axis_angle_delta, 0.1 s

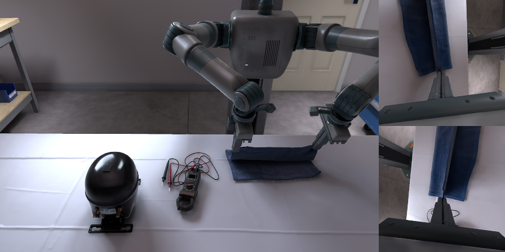R 647 -138 95, -29 -4 -96, 95 11 -29, 3. L 611 155 94, -38 -5 -93, -92 -11 38, 3. Camera 1460 -239 733, -83 -7 -56, -8 100 0

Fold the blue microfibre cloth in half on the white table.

right position: 3.5 0.3 -4.9; rotation: -0.08 1.00 0.00 2.6; gripper: 0.2
left position: 3.5 0.3 -4.9; rotation: -0.08 1.00 0.00 3.1; gripper: 0.0
